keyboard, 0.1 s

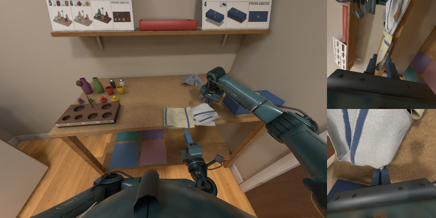R 267 411 510, 16 96 21, -77 -1 64, 3. L 105 418 297, -12 0 99, 7 100 1, 25. Base. Head -6 41. Camera 476, 0 66 75, 100 0 0

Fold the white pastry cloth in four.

R> a2 x1 B 0 -2 0.0
